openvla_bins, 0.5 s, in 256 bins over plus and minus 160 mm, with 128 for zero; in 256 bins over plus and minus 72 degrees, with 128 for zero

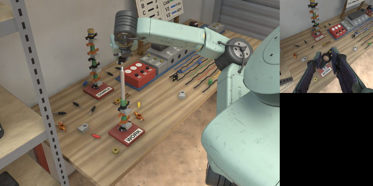R -68 -146 1084, -11 22 97, 97 -20 16, 27. Base. Camera 1674, 0 -79 -61

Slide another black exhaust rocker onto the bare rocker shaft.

127 135 128 129 130 130 47 128 128 128
